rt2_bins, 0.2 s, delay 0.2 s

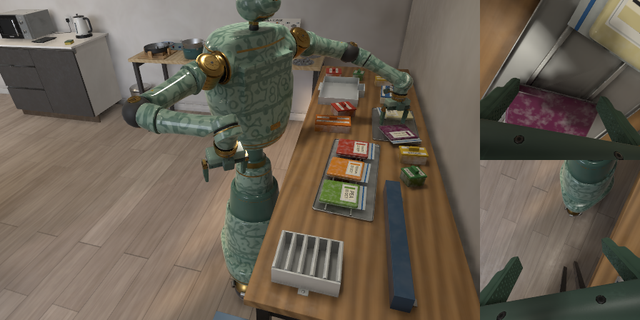R 293 -399 1094, -31 15 -94, 42 91 0, 110. L 361 635 907, -2 -4 -100, 57 82 -4, 106. Base. Camera 971 -904 1702, -64 54 -55, 67 74 -6

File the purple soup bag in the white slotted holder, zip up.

0 128 128 128 128 128 128 0 130 130 128 128 128 114 8 128 128 128
